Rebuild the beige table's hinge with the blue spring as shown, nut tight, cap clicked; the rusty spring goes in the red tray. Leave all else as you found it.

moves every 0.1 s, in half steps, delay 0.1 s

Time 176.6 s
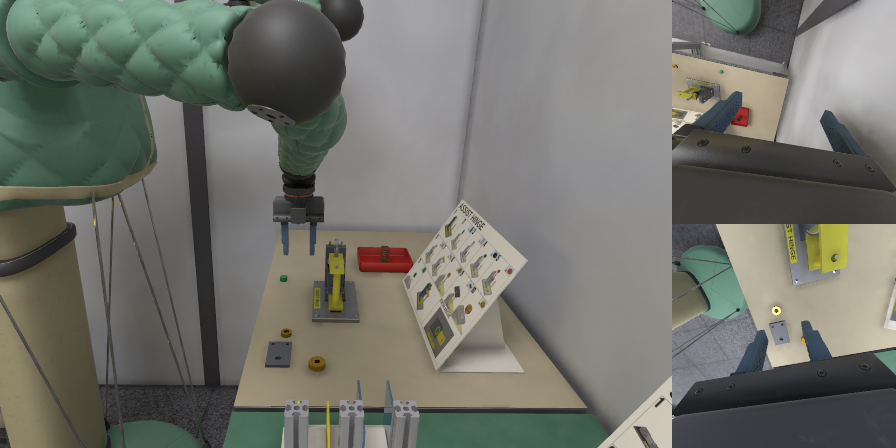C520 R481609478501600500600499504048e484505362 L421499638500600500498500600110e499473548

R465592464e483558482
R483600482e495560505
R493606492e500562516
R498604500500502500500e502564521
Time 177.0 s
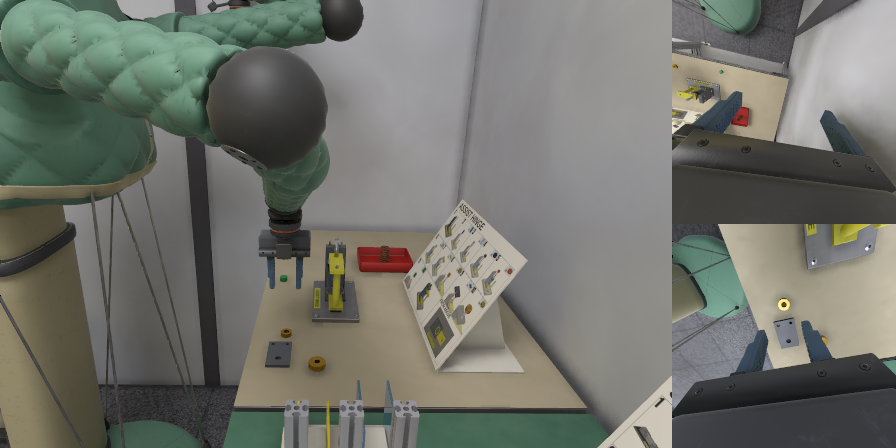C520 R476630473500600500600500504048e482518361 L421499638500600500498500600110e499473547

R498590502
R496564501
R496538501
R498514500
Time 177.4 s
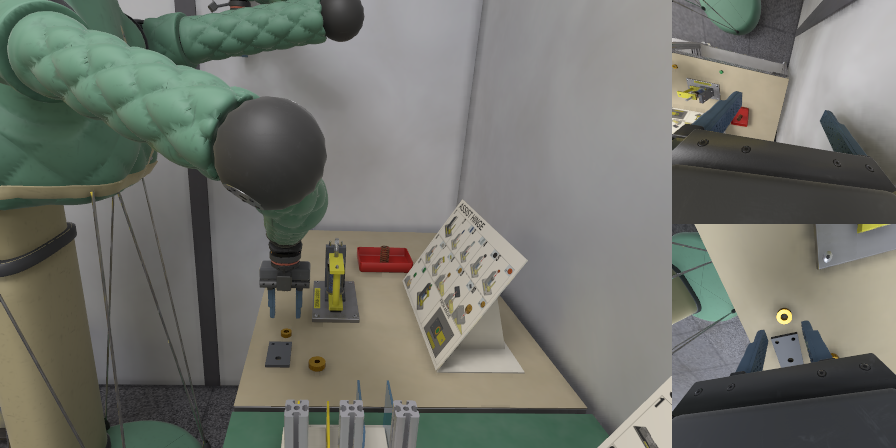C520 R476645473500600500600500503048e482527364 L421499638500600500498500600110e499473547

hold
hold
hold
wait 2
R499498504
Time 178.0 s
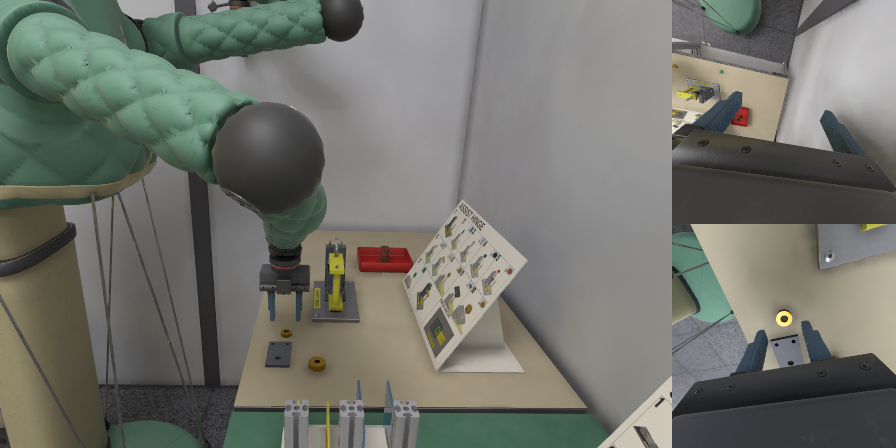C520 R476645473500600500600500503048e482528364 L421499638500600500498500600110e499473547

hold
hold
hold
R500510502
R499522504
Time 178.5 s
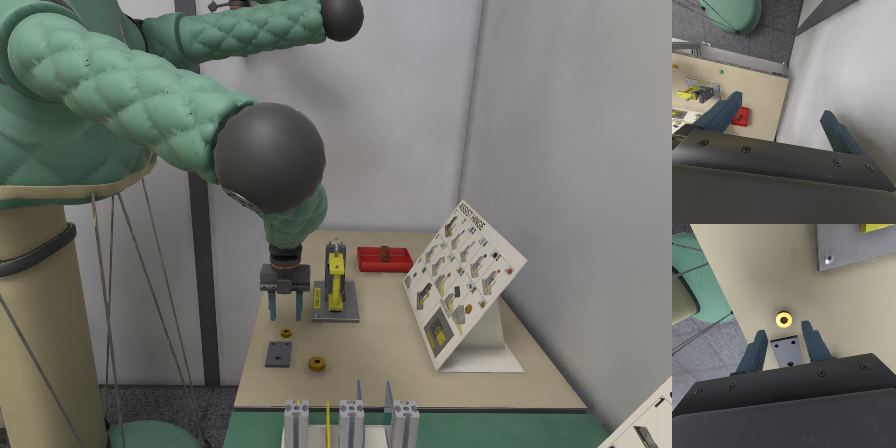C520 R476645473500600500600500503048e482528365 L421499638500600500498500600110e499473547

R499536506
R499542504e502526517
R498538502e502522517
R498522500e502512511
